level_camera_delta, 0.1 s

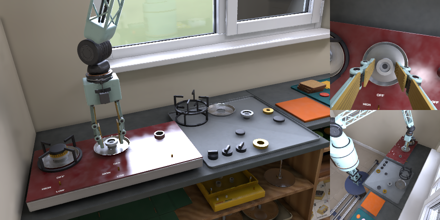R -246 549 939, 0 100 0, 95 0 31, 60. Base. Camera 1409, -3 43 90, 100 7 0

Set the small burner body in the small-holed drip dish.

R500500500500500500501 B500500500
